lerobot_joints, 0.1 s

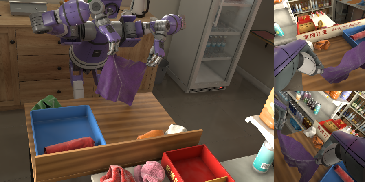R joints 151 42 -79 105 99 -82 44, 483 -63 349, -8 8 -99, 89 45 -3, 0, tips 13 42 125, 20 50 126, 4 51 126, -12 47 122. L joints 169 66 -114 123 98 -60 69, 473 153 267, -6 -42 -90, -100 -2 8, 0, tips 12 -41 125, 19 -49 125, 4 -47 125, -12 -47 122. Torso joints 337. Base. Camera 1686 -533 927, -75 40 -52, 38 91 16
{"right_j1.pos": 150.6, "right_j2.pos": 41.6, "right_j3.pos": -79.0, "right_j4.pos": 104.8, "right_j5.pos": 99.5, "right_j6.pos": -82.2, "right_j7.pos": 43.8, "right_grip.pos": 0, "right_thumb_x.pos": 12.9, "right_thumb_y.pos": 42.5, "right_thumb_z.pos": 124.6, "right_index_x.pos": 20.2, "right_index_y.pos": 50.4, "right_index_z.pos": 125.6, "right_middle_x.pos": 3.7, "right_middle_y.pos": 51.3, "right_middle_z.pos": 126.0, "right_ring_x.pos": -12.5, "right_ring_y.pos": 46.9, "right_ring_z.pos": 121.7, "left_j1.pos": 168.7, "left_j2.pos": 65.6, "left_j3.pos": -113.9, "left_j4.pos": 123.4, "left_j5.pos": 97.5, "left_j6.pos": -60.0, "left_j7.pos": 69.3, "left_grip.pos": 0, "left_thumb_x.pos": 12.4, "left_thumb_y.pos": -40.7, "left_thumb_z.pos": 125.0, "left_index_x.pos": 18.9, "left_index_y.pos": -48.7, "left_index_z.pos": 124.9, "left_middle_x.pos": 4.1, "left_middle_y.pos": -47.1, "left_middle_z.pos": 124.8, "left_ring_x.pos": -12.5, "left_ring_y.pos": -47.3, "left_ring_z.pos": 122.0, "t1.pos": 337.4, "forward.pos": 0.0, "left.pos": 0.0, "turn_left.pos": 0.0}

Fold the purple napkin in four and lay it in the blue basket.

{"right_j1.pos": 151.8, "right_j2.pos": 41.5, "right_j3.pos": -81.6, "right_j4.pos": 109.2, "right_j5.pos": 94.8, "right_j6.pos": -83.0, "right_j7.pos": 54.7, "right_grip.pos": 0, "right_thumb_x.pos": 16.7, "right_thumb_y.pos": 61.8, "right_thumb_z.pos": 117.1, "right_index_x.pos": 19.5, "right_index_y.pos": 38.2, "right_index_z.pos": 120.9, "right_middle_x.pos": 4.8, "right_middle_y.pos": 45.5, "right_middle_z.pos": 123.4, "right_ring_x.pos": -12.5, "right_ring_y.pos": 47.4, "right_ring_z.pos": 121.7, "left_j1.pos": 166.8, "left_j2.pos": 63.6, "left_j3.pos": -108.7, "left_j4.pos": 122.4, "left_j5.pos": 95.6, "left_j6.pos": -67.1, "left_j7.pos": 67.7, "left_grip.pos": 0, "left_thumb_x.pos": 17.2, "left_thumb_y.pos": -61.4, "left_thumb_z.pos": 117.5, "left_index_x.pos": 19.5, "left_index_y.pos": -38.7, "left_index_z.pos": 120.7, "left_middle_x.pos": 4.8, "left_middle_y.pos": -44.0, "left_middle_z.pos": 122.3, "left_ring_x.pos": -12.5, "left_ring_y.pos": -47.7, "left_ring_z.pos": 122.0, "t1.pos": 338.3, "forward.pos": 0.0, "left.pos": 0.1, "turn_left.pos": 0.0}
